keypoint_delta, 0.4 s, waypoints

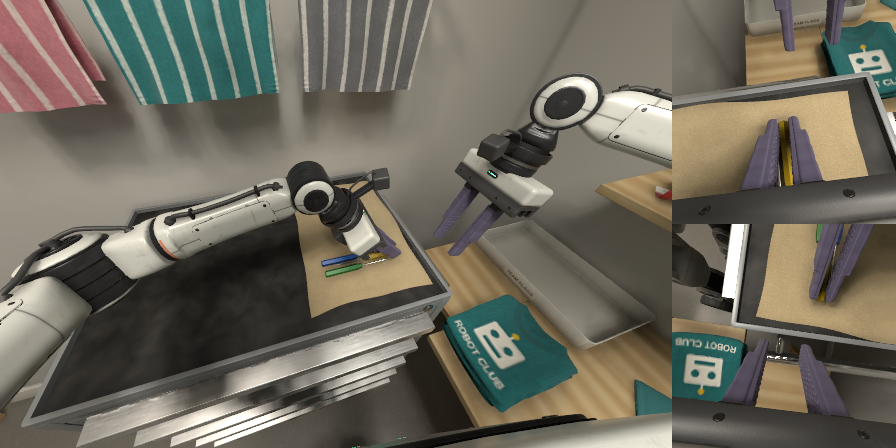R 227 344 295, -25 97 -7, -28 0 96, 39. L 123 390 312, 62 76 18, 28 0 -96, 13. Base. Head -8 45. Camera 1373, 0 71 71, 100 0 0

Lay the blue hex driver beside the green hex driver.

R500500500 L501501499503500487494500516 B500500500 E500499
